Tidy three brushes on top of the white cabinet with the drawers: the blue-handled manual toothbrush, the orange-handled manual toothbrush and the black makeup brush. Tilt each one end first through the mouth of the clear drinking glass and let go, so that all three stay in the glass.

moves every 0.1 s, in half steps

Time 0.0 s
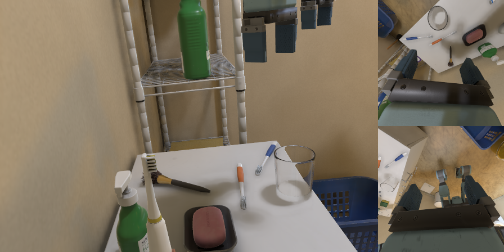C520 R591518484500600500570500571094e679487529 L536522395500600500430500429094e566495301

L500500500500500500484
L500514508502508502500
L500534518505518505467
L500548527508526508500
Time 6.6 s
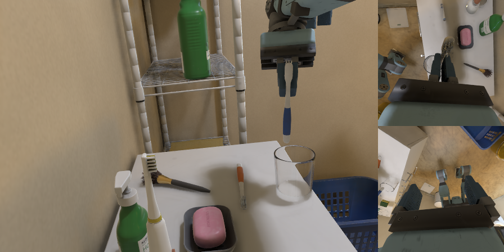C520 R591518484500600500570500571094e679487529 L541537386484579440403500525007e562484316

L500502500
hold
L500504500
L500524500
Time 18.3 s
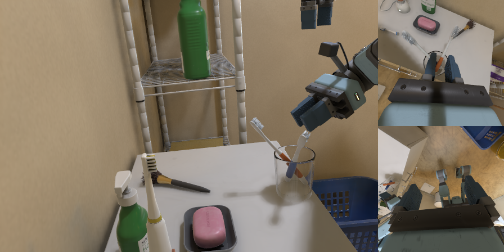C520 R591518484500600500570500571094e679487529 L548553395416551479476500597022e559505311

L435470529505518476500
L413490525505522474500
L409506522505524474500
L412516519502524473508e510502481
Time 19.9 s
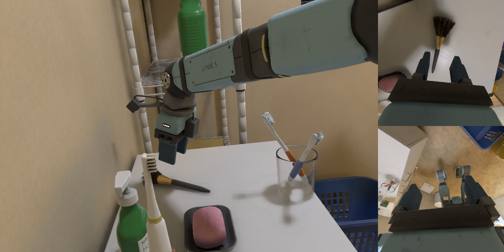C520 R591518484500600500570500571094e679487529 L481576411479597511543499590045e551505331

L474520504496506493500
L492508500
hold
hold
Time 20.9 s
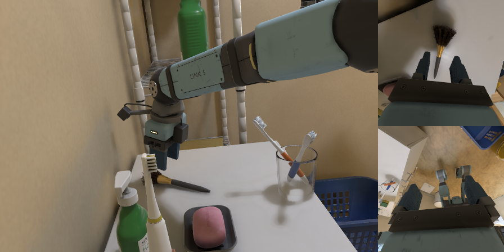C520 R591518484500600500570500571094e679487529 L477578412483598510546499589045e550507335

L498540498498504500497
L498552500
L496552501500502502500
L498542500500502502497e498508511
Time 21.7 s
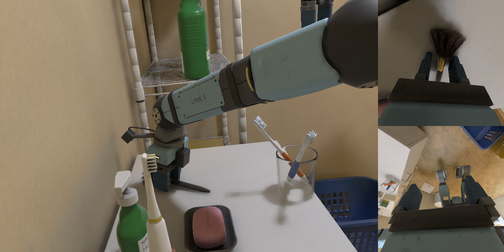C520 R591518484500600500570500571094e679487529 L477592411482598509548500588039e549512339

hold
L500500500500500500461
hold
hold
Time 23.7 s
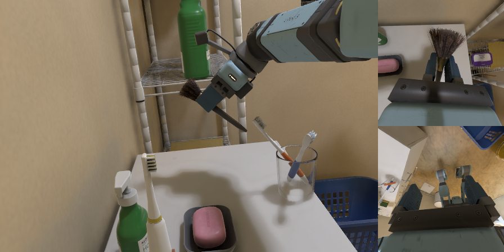C520 R591518484500600500570500571094e679487529 L505546414426565517522500597021e560504309

L566474467505486532500
L569480462505486532500
L570488456503486532500
L569492452503486532500
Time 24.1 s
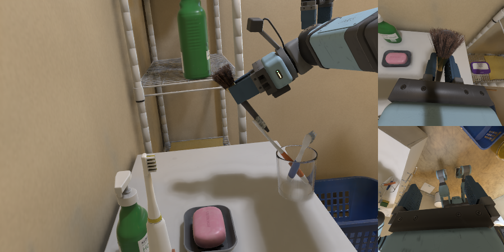C520 R591518484500600500570500571094e679487529 L520541405411544511512500599021e564508301

L572496447501486533500
L572498445501486531500
L561500450500488527500
L545502461500490518500
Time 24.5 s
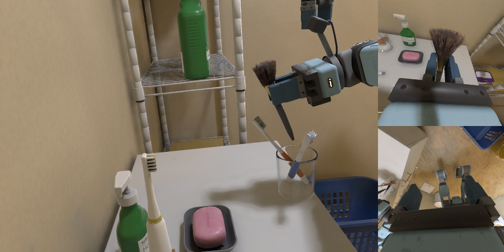C520 R591518484500600500570500571094e679487529 L536539394402521503503499600021e568513295

L524504478498494509500
L507504492
hold
L498502500500500500500
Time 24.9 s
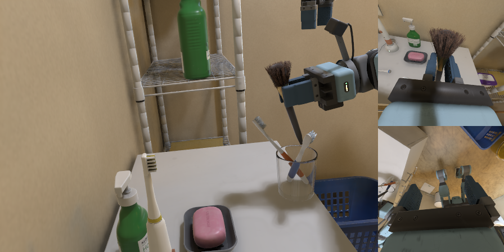C520 R591518484500600500570500571094e679487529 L539540391402517501501500600021e569514294

hold
L500504500
L504524499
L508546498
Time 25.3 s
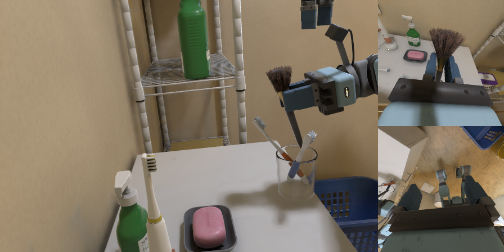C520 R591518484500600500570500571094e679487529 L540543391401517501501500600021e569514294

L510566498
Re500498500 L510576498498500500500e486516520
L508570500e490518519
L506558499e489514517
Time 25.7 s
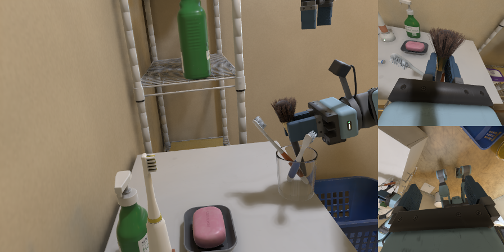C520 R591518484500600500570500571094e679487529 L541557391401517501501500600021e566517298

L504540499e490508512
L504528501e494510511
L502514500
hold
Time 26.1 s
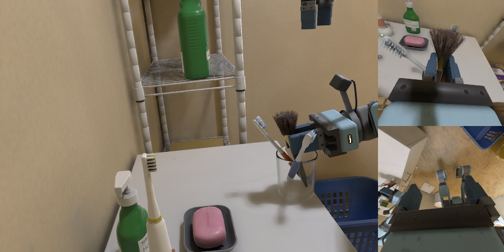C520 R591518484500600500570500571094e679487529 L542564391401517501501500600021e564519300

L498500500
hold
hold
hold
L500498500
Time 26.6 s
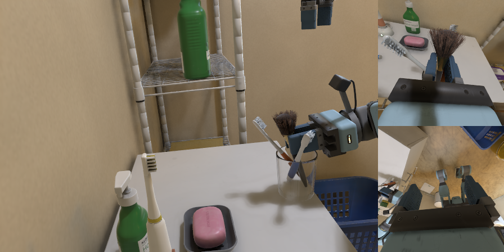C520 R591518484500600500570500571094e679487529 L542564391401517501501500600021e564519300

L500498502
hold
hold
hold
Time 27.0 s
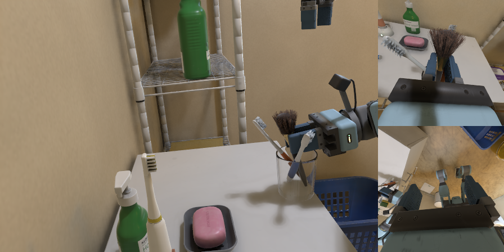C520 R591518484500600500570500571094e679487529 L542564391401517501501500600021e564519301

L500500500500500500510
hold
hold
hold
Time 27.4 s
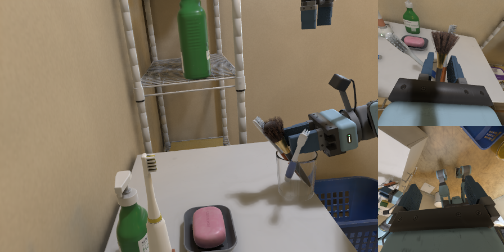C520 R591518484500600500570500571094e679487529 L542564391401517501501500600031e564519301

L504498499
L523496501
L542494505501500496500
L547488516501498487503
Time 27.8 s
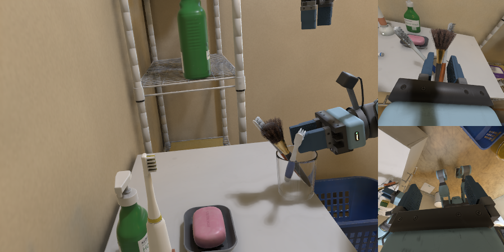C520 R591518484500600500570500571094e679487529 L547563391402518501501500600031e563519302

L541480530501494477510
L526472543502492471500
L512468553503490469512
Re500502500 L504468554503490469500e472474557
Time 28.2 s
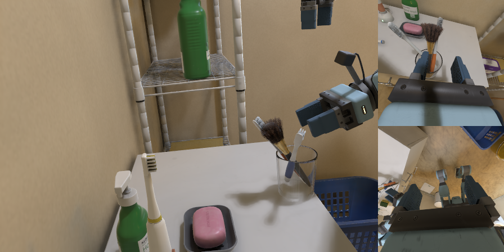C520 R591518484500600500570500571094e679487529 L553557400407538496495499600053e557517313

L504468554501492469518e475472555
L506466554501492469500e480476556
L506466554503492469522e483478551
L505470550502494473500e486478548
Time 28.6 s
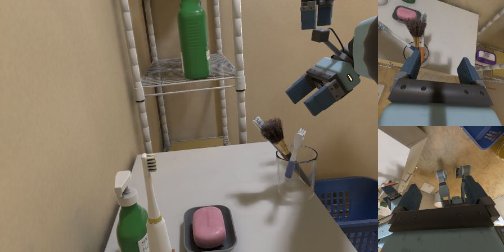C520 R591518484500600500570500571094e679487529 L554550412420559491488499599092e553511325

L503476540502496481500e488486538
L502486520500496490500e492494520
hold
L500502500
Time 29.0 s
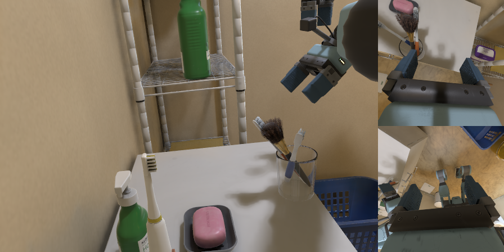C520 R591518484500600500570500571094e679487529 L555546418426566489486500599094e551509330

hold
hold
hold
hold
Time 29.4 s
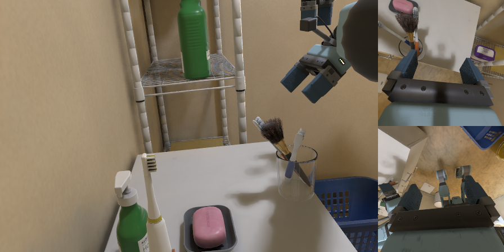C520 R591518484500600500570500571094e679487529 L555546418426566489486500599094e551509331

hold
hold
hold
hold
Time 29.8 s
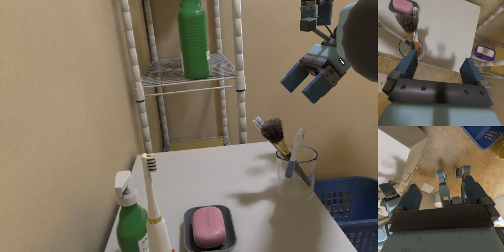C520 R591518484500600500570500571094e679487529 L555546418426566489486500599094e551509331

done
